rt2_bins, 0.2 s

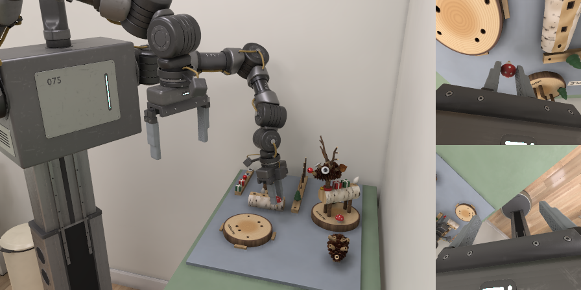R 527 4 1352, 0 0 -100, 0 -100 0, 110. L 386 514 959, 23 2 -97, -5 100 0, 28. Base. Camera 1122 -469 1662, -66 64 -38, 70 71 -2

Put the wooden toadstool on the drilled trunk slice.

0 128 128 128 128 128 128 0 129 90 130 128 129 92 201 128 128 128
